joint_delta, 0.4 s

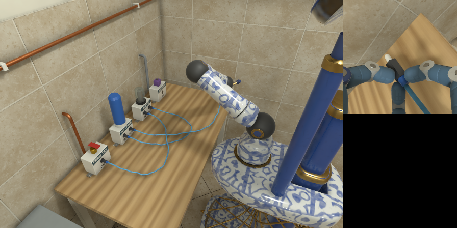R joints 3 58 -65 125 138 30 90, 318 -482 101, 18 -71 -68, -16 66 -73, 13, tips 0 -16 131, 14 7 132, -11 4 132. Torso joints 531. Camera 81 756 907, 35 -70 -63, -91 -42 -3

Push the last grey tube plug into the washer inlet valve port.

R473550477497558647403487t500501499i495498496m505499497
